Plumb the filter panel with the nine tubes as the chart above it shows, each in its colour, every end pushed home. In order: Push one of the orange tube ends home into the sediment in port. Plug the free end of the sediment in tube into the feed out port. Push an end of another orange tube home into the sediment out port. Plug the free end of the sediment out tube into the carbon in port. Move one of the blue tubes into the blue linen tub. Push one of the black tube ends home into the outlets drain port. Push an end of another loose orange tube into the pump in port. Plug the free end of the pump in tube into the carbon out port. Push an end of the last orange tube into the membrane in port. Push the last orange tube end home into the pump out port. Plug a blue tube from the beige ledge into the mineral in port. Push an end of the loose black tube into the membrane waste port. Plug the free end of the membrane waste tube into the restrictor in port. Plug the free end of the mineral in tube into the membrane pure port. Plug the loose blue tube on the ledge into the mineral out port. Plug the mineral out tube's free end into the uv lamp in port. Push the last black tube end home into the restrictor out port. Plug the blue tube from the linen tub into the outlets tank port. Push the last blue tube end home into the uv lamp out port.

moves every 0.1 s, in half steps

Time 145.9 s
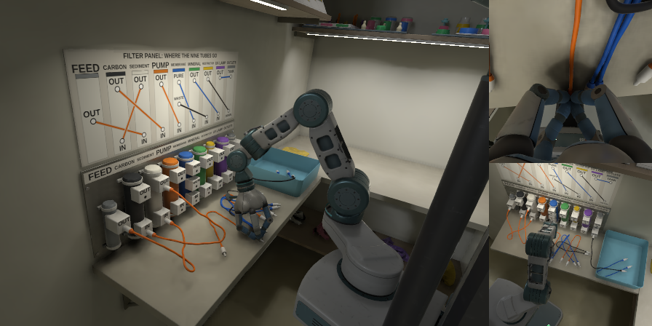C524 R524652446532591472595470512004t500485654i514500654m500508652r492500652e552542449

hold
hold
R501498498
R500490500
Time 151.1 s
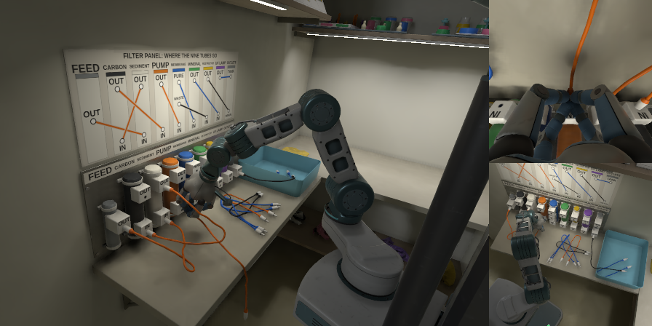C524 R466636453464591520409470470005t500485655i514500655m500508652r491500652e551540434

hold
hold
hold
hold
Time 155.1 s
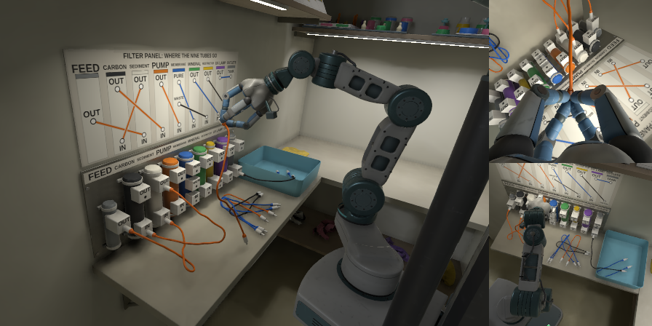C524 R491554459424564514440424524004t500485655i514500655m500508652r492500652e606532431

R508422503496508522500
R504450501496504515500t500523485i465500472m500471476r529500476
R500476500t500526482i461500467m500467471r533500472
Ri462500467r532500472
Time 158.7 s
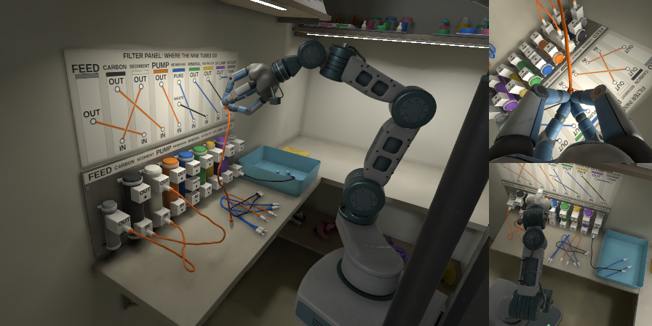C524 R492545460419557515448419527005t500485655i514500655m500508652r491500652e608533430

hold
hold
hold
hold
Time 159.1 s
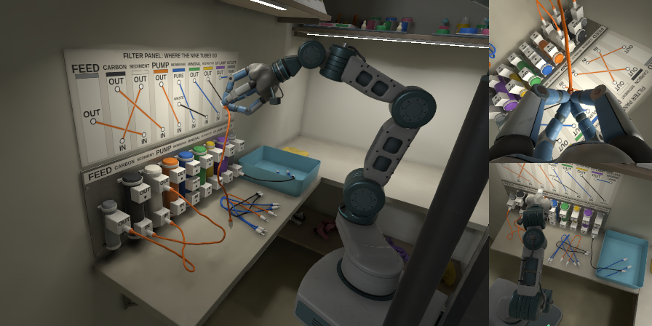C524 R492545460419557515448419527005t500485655i514500655m500508652r491500652e608533430

hold
hold
hold
hold
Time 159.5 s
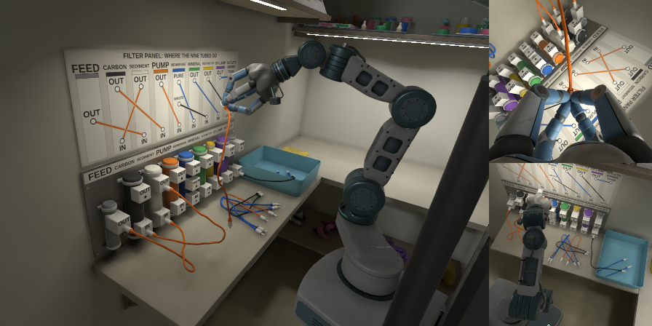C524 R492545460419557515448419527005t500485655i514500655m500508652r491500652e608533430

hold
hold
hold
hold
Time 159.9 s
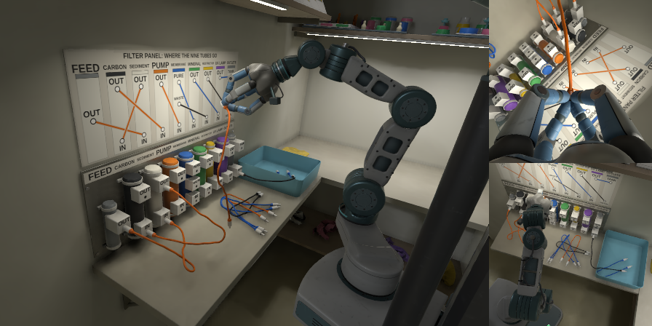C524 R492545460419557515448419527005t500485655i514500655m500508652r491500652e608533430

hold
hold
hold
hold
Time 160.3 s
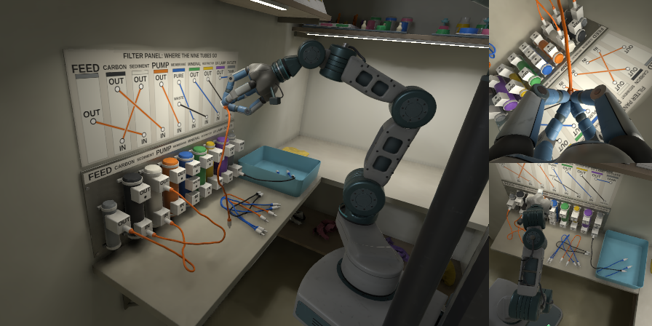C524 R492545460419557515448419527005t500485655i514500655m500508652r491500652e608533430

R499516507501500496500
R499536514503498490500
R496566525508496481500e483494512
R494590534509494472500
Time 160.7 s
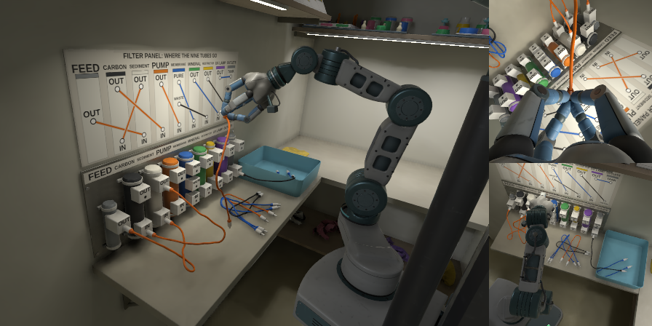C524 R491555463425565515439424523005t500485655i514500655m500508652r491500652e606532431

R495606539510492467500t500523485i465500472m500471476r529500476
R495614539511490466500t500526482i461500467m500467471r533500472
R506616528513484467500t500529479i458500462m500464466r536500467
R519614515515476468500t500531477i457500458m500462463r538500463
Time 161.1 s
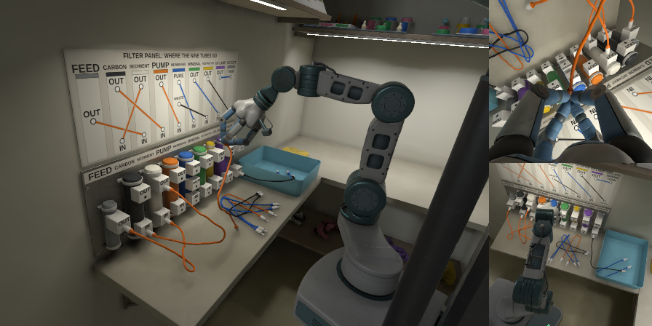C524 R492580470442580515421440510004t500485655i513500655m500508652r492500652e598531434

R532612502517468468500i457500459r537500464
R536612490519464469500
R523608480515466474500
R504602472510470477500
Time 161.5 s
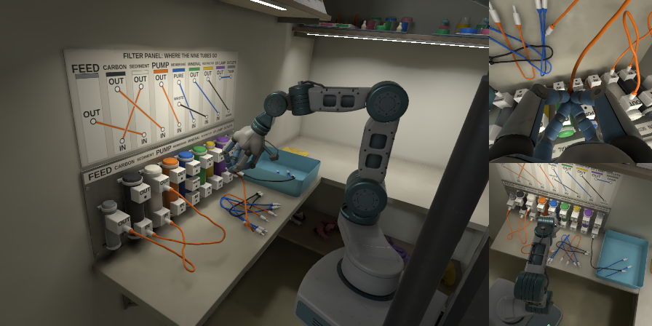C524 R498604468456589512411458482004t500485655i513500655m500508652r492500652e594531436

R468596463509480482500
R439588455508488486500
R421582449507494491500
R415580447506496492500
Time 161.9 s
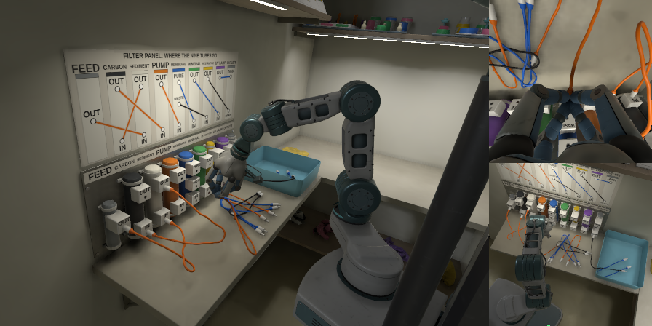C524 R485623458464592513409468472004t500485654i513500655m500508652r492500652e577533437

R414574451506496492500
R419566460506496492500e395534489
R433546476506496495500
R451526492504496498500
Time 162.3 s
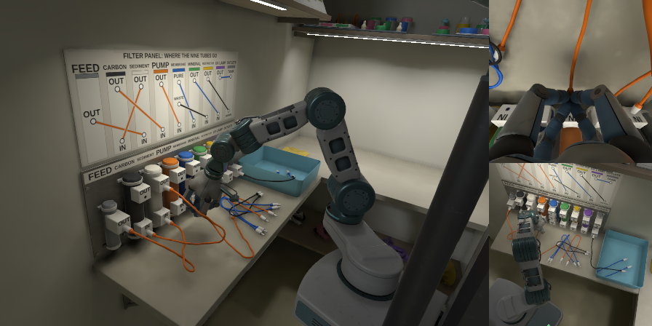C524 R470635451468593516409475468004t500485654i513500655m500508652r492500652e555539435

R465510503
R477502507500500500500t500527481i461500466m500467470r533500471
R488498509t500522486i467500474m500473478r527500478
R495498504t500517490i473500481m500479485r521500485
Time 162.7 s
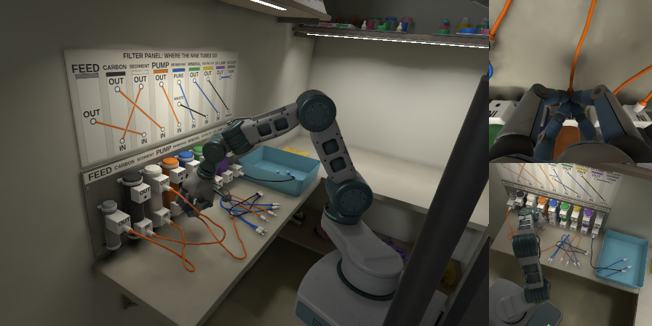C524 R466636453469594516409475467005t500484655i514500655m500508652r491500652e549541435

Rt500513493i480500487m500485490r515500490
hold
R500500500
hold
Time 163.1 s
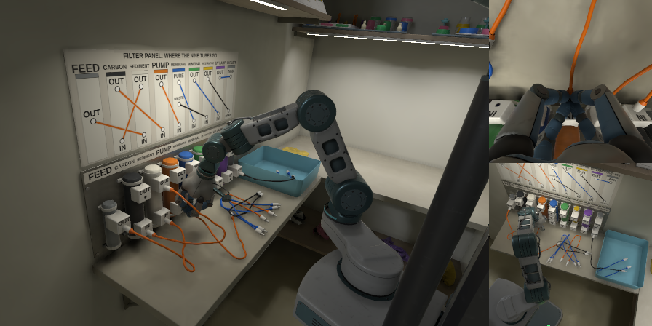C524 R466636453468594516409475467005t500484655i514500655m500509653r491500653e549541435

hold
R500494500
R503488500
R510474497497504500500
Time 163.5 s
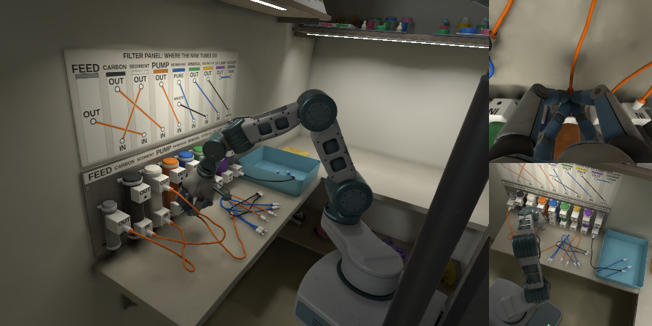C524 R466634452468594516409475468005t500484655i514500655m500509653r491500653e550541435

R521464496494512501500
R540466498486532505500
R557476501479550507500
R569490506474566508500t500515492i477500485m500482488r518500488
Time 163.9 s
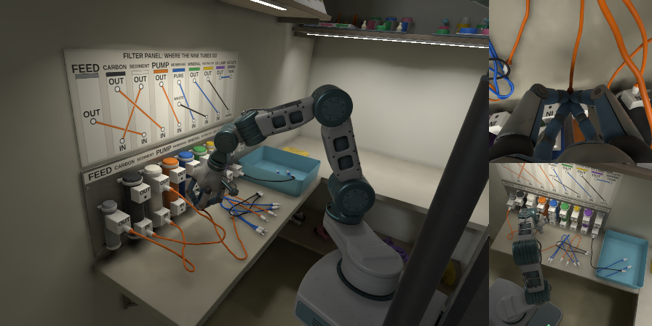C524 R475628452469594514405469497005t500484655i514500655m500509653r491500653e559537436

R575500508469574507500t500518489i472500480m500477483r523500483
R578504507468578505500t500522486i467500475m500472478r527500478
R579504509468580505500t500525483i463500469m500469473r531500473
R579504509468580505500t500528480i460500464m500465468r535500469
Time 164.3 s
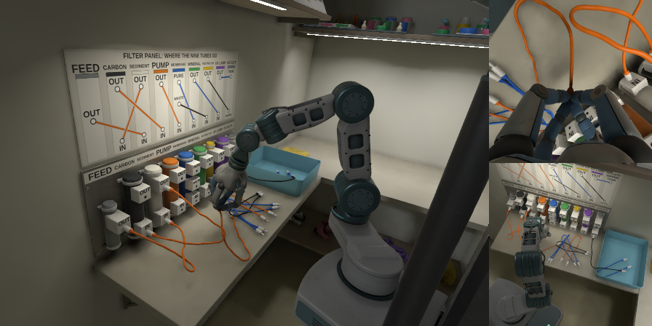C524 R492629454471595510422470556005t500484655i514500655m500508652r492500652e572534437

R578506507469580504500t500531477i457500459m500462463r538500464
R571506507472572504500
R555506505479558501500
R520506500492522501500
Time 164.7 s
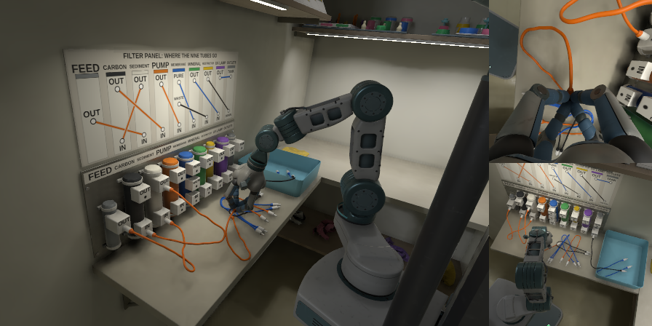C524 R505630455472596507457482589004t500484655i514500655m500508652r492500652e584532437

R484508495507482501500
R453512492521448499500t500529479i458500462m500464466r535500467
R436512488530428498500t500525484i464500470m500470474r530500475
R427512486534422496500t500526482i462500467m500468471r532500472
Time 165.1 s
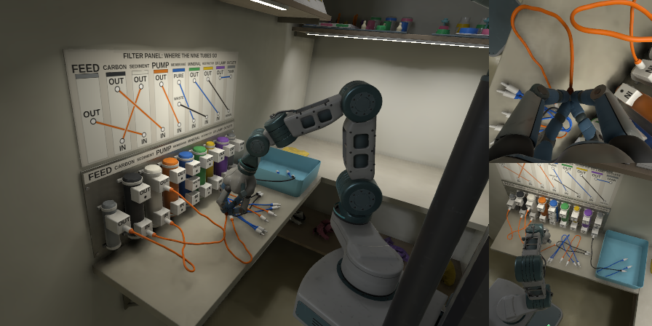C524 R495633453470595510427470561005t500484655i514500655m500508652r492500652e577533437

R426512488536422495500t500529479i458500462m500464466r536500467
R426510488536422495500t500531477i457500459m500462463r537500464
R429510488538422494500
R430510489536426493500e445522490
